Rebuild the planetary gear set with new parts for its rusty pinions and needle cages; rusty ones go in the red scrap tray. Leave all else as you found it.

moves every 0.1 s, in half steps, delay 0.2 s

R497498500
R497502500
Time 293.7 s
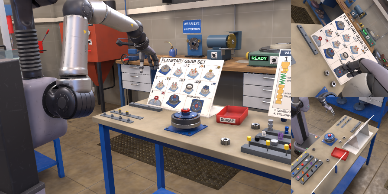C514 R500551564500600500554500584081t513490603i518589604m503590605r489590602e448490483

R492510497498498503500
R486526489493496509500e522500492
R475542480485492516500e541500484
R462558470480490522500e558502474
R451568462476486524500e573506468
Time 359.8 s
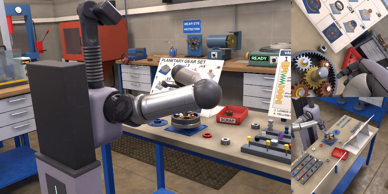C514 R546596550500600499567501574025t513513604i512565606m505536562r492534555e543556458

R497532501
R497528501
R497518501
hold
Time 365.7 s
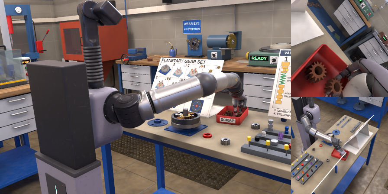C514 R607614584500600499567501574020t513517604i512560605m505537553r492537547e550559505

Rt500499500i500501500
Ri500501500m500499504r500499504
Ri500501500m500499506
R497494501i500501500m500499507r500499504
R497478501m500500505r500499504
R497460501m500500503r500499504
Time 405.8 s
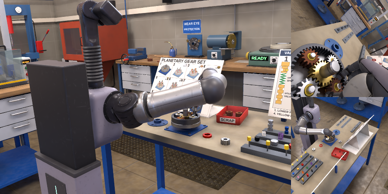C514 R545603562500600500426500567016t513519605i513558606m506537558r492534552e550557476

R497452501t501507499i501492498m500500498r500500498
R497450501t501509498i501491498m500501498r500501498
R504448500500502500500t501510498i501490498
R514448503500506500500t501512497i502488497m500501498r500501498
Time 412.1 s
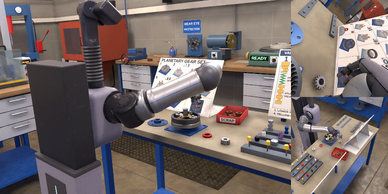C514 R554600582501600499468501595029t513511605i512568606m505536562r492534555e549550489

hold
hold
R497500501500500500500
hold
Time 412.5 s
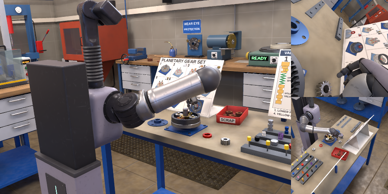C514 R551606585500600500462500592029t513511605i512568606m505536562r492534555e550552492

hold
R497504501500506500500
R497510501500512500500
R496520500500518500500
R496528500500518500500
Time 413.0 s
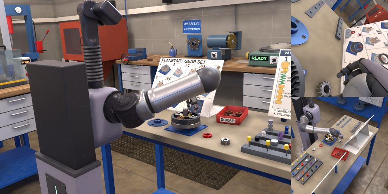C514 R551607585500600500463500593029t513511605i512568606m505536562r492534555e550552492

R496534498500514500500
R498536499
R497528501
R499516502
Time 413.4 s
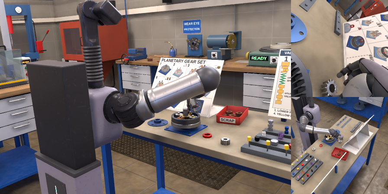C514 R551612585500600500472500596029t513511605i512568606m505536562r492534555e549552491

hold
hold
hold
Rt500503500i500497500
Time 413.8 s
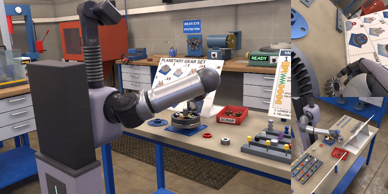C514 R551615585500600500473500596029t513511605i512568606m505536562r492534555e550553492

Rt500505500i500495500
Rt500505500i500495500
Rt500505500i500494500
Rt500504500i500493500
Rt500504500i500493500
Rt500502500i500498500
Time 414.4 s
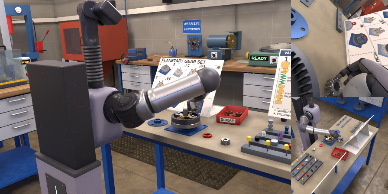C514 R551615585500600500473500596021t513516605i513562606m506536562r492534555e550553492

Rt500505499i501494498m500500499
Rt501511498i502488497m500500498r500500498
Rt501515496i502484495m500500497
Ri502486496m500500497r500500497
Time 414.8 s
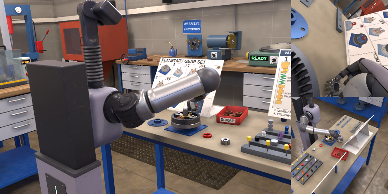C514 R551615585500600500473500596017t513518605i513558606m506536562r492534555e550553492

R498484499t500512497i501489497m500500497
R498464499t500506499i501493499m500500497r500500498
R497444501r500500498e496488491
R497432501t501507499m500500497r500500498
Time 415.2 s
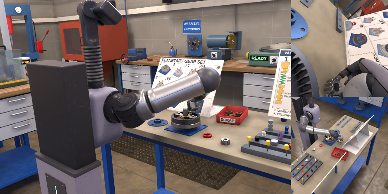C514 R551614585500600500473500596016t513519604i513557605m506536558r492534552e550552492

R497428501r500500498
R497426501t501509499i501491498m500501498r500501498
R496424498t501511498i501490497
R495422493t500512498i501488497m500501499r500501498
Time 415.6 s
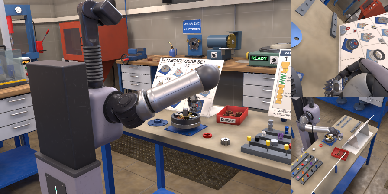C514 R551603585500600500473500596017t513518605i513557606m506537555r492534550e549550490

R491430479498492499500t501513497i502487497m500500499
R489440462498480499500t501515496i502486496r500501499
R483458443500468500500t501516496m500500499r500501499
R478476427500458500500i502484495
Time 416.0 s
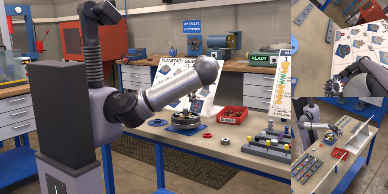C514 R550590583500600500471500596016t513519605i513557606m506537554r492535548e547546489

R477490424500454500500
R480498432500452500500
R481514442500454500500
R483532448498456499500
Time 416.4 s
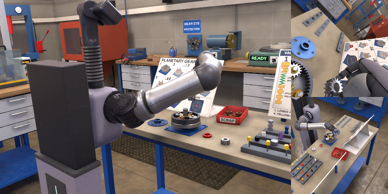C514 R548586571501600500449500586016t513519604i512557605m506538553r492536547e547548481

R487542461497464501500
R493544476499472502500e508528493
R496532491499482502500
R497518496
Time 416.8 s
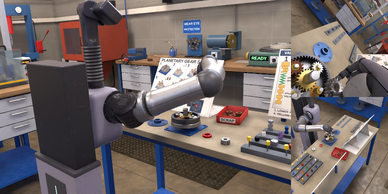C514 R545592563501600500430500571016t513519604i512557605m506538553r492536547e548552476

hold
hold
hold
R497506501501500498500
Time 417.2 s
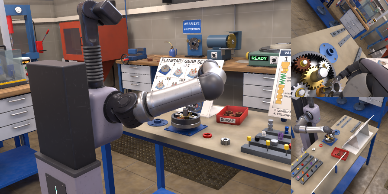C514 R545595562500600500426500567016t513519604i512557605m506538553r492536547e549554476

R496512503502500496500
R496518503
R497520501502500496500
R497520501
R497518501
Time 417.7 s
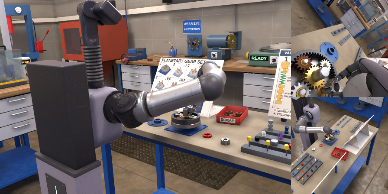C514 R545597562501600501426500567016t513519604i512557605m506538553r492536547e549555476

hold
hold
R498500499
hold
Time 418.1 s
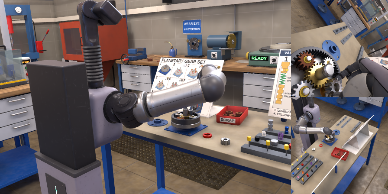C514 R545600562502600501426501567016t513519604i512557605m506538553r492536547e549556476

hold
R497506501
R497512501
R497518501
R497516501
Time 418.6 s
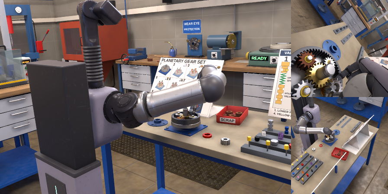C514 R545601562502600501426501567016t513519604i512557605m506538553r492536547e549556476

R498512499
hold
hold
R497498501
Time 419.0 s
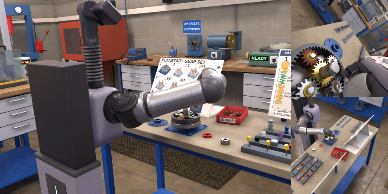C514 R545604562502600501426501567016t513519604i512557605m506538553r492536547e550557476

hold
hold
Rt500508498i501492498
Rt499500500i500499500
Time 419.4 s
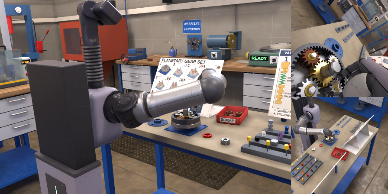C514 R545604562502600501426501567016t513519604i512557605m506538553r492536547e550557475

Rt500499500i500502500
Rt500498500i500503500
R499498502t500497500i500503500
Rt500494500i500507500m500499502r500499502
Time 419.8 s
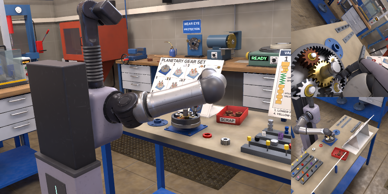C514 R545604562502600501426501567018t513517605i512558606m506538553r492536547e550557475

Rt500496500i500505500m500500505r500499504
Rt500499500m500500505r500499504
Rm500500505r500499505
Rm500500504r500499504
